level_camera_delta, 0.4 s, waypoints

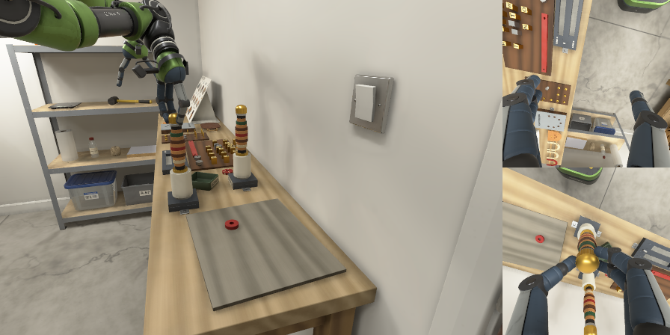R -192 139 705, 0 100 0, -68 0 73, 23, tips 0 -21 144, 12 19 146, -12 19 146. L -439 86 1153, 0 100 0, -92 0 -40, 126, tips 0 75 145, 12 -74 147, -12 -74 147. Base. Camera 383, 0 36 93, 100 0 0

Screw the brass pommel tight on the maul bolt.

R500499500500493500485t500505499i500495499m500495499 L500500500500500500500 B500500500
